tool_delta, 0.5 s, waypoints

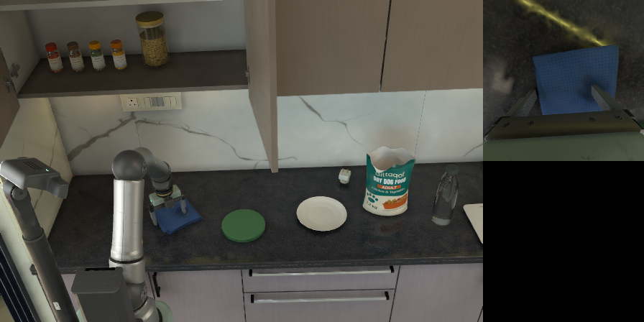R -358 1435 1526, 1 100 1, 87 -2 49, 110. Camera 1452, -3 61 79, 100 5 0

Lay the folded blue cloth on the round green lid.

R500523505502500501472
